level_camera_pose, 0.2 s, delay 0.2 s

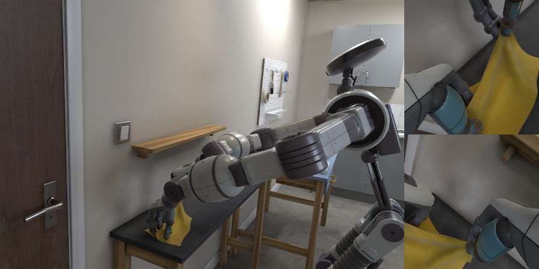R -69 526 1264, -10 99 3, -95 -11 30, 0, tips 22 51 152, 29 68 154, 6 65 152. L -127 616 1113, 0 100 0, 73 0 -69, 24, tips 21 -25 154, 30 -67 154, 6 -71 154. Base. Camera 1437, 1 19 98, 100 -6 0
R483632566490599503405489530000t500500500i500500500m500500500 L468654528500600500573500431024t500500500i500500500m500500500 B500500500

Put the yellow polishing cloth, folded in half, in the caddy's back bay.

R483632566490599503405490530001t503524490i499482492m501496498 L468655528500600501573501431015t500498500i500506500m500508500
